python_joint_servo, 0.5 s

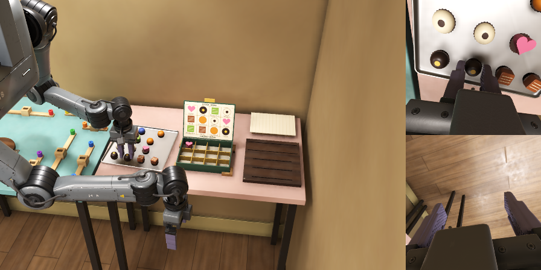R joints 29 -8 -12 66 -9 -96 23, 575 -96 81, 0 0 -100, 0 -100 0, 94. L joints -22 12 -15 119 50 -96 64, 277 257 34, 0 0 -100, 100 9 0, 28. Torso joints 542. Base. Camera 844 -916 1131, -18 76 -62, 97 23 0
right.servo_j([0.500, -0.133, -0.204, 1.154, -0.163, -1.671, 0.405])
right.gripper.move(0.094)
left.servo_j([-0.391, 0.207, -0.269, 2.074, 0.879, -1.679, 1.116])
left.gripper.move(0.028)
torso.move(0.542)
base.move(0.000, 0.000, 0.000)

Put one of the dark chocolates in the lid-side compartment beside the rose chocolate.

right.servo_j([0.501, -0.132, -0.203, 1.154, -0.164, -1.672, 0.404])
left.servo_j([-0.345, 0.293, -0.294, 2.135, 0.865, -1.788, 1.192])
left.gripper.move(0.025)
